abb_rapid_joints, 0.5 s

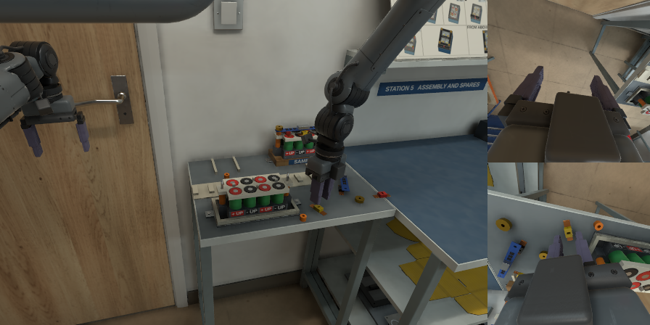R joints 57 78 -122 102 -27 -17 -94, 217 -474 47, 0 0 -100, -33 95 0, 28. L joints 1 -2 -13 106 -5 -107 18, 418 146 174, 0 0 -100, 0 -100 0, 94. Torso joints 582. Base. Camera -325 -77 507, 83 -27 -49, -30 -95 2
T_ROB_R: MoveAbsJ [57.5,78.3,-122.0,102.1,-27.2,-17.0,-93.6], vmax, fine, tool0;
T_ROB_R: g_MoveTo 27.9;
T_ROB_L: MoveAbsJ [0.6,-1.6,-12.9,106.0,-4.8,-107.0,17.5], vmax, fine, tool0;
T_ROB_L: g_MoveTo 94.0;
Set_torso [582.3];
Set_base [0.0,0.0,0.0];

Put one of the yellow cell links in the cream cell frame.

T_ROB_R: MoveAbsJ [55.3,75.7,-122.2,99.0,-24.7,-16.3,-92.9], vmax, fine, tool0;
Set_base [-0.2,-0.2,0.0];
